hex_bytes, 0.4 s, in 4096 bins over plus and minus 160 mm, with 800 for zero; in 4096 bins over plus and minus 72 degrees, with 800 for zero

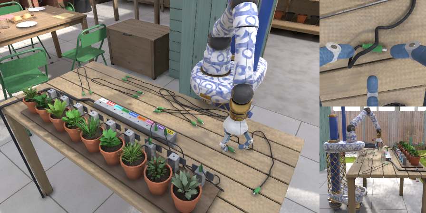R 285 702 697, 1 100 -1, 17 -2 -98, 56, tips 0 -37 138, 31 18 137, -31 18 137. Base. Camera 736, -1 58 81, 100 1 0

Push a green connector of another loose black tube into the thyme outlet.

80C78B659800800800996800800800800800800800800800800800800
